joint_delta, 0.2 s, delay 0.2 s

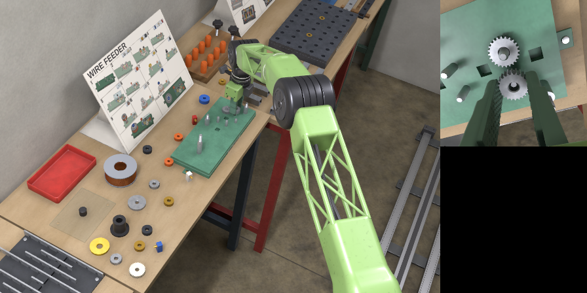R joints 17 68 50 0 61 -44, 1096 -323 46, 1 0 -100, 45 -90 0, 28. Torso joints 717. Base. Camera -18 574 1352, 55 -42 -72, -53 -85 9

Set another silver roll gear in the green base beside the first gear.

R500505501500495500489 B500500500
